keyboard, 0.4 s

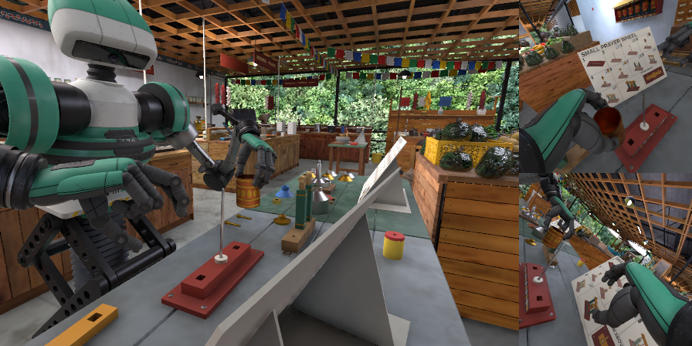R -138 140 345, 53 81 25, 73 -59 34, 56, tips 15 12 124, 24 82 125, 6 83 125, -10 40 66, -21 39 60. L -23 146 636, -19 90 -39, -70 16 70, 52, tips 15 -11 124, 24 -78 125, 7 -78 125, -10 -42 56, -22 -42 51. Base. Camera 336, 0 19 98, 100 -1 0

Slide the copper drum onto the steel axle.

L> a11 r56 s62 x15
